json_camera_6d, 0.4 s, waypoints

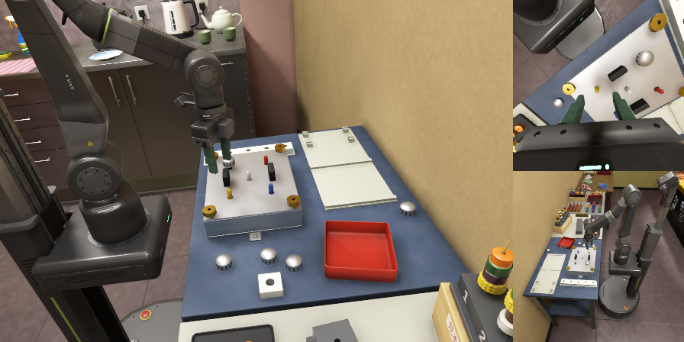R -89 -23 872, 10 83 55, 45 -53 72, 52. Base. Camera 608, -10 -83 -54
{"arm": {"position": [-0.089, -0.023, 0.872], "rotation": [-0.886, -0.179, 0.429, 0.454, -0.529, 0.717], "gripper": 0.052}, "base": [0.000, 0.000, 0.000]}

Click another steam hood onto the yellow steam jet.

{"arm": {"position": [-0.088, 0.065, 0.760], "rotation": [-0.886, -0.175, 0.430, 0.454, -0.521, 0.723], "gripper": 0.052}, "base": [0.000, 0.000, 0.000]}
